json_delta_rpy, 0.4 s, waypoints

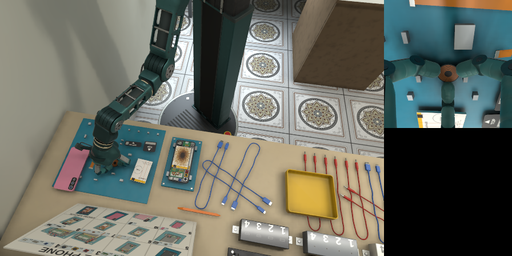R 558 139 2, 0 0 -100, -99 -14 0, 24, tips 0 -20 136, 18 10 136, -18 10 136. Base. Camera 547 580 860, -31 -37 -88, -74 67 -1

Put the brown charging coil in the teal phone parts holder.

{"arm": {"position": {"x": -0.4, "y": 0.4, "z": -5.9}, "rotation": {"roll": 0.0, "pitch": -0.3, "yaw": 0.0}, "grip": 0.06, "thumb": {"thumb_x": 0.0, "thumb_y": 7.5, "thumb_z": -5.0}, "index": {"index_x": -11.5, "index_y": -6.0, "index_z": -7.1}, "middle": {"middle_x": 11.0, "middle_y": -6.0, "middle_z": -6.4}}, "base": {"forward": -0.1, "left": 0.0, "turn_left": 0.0}}
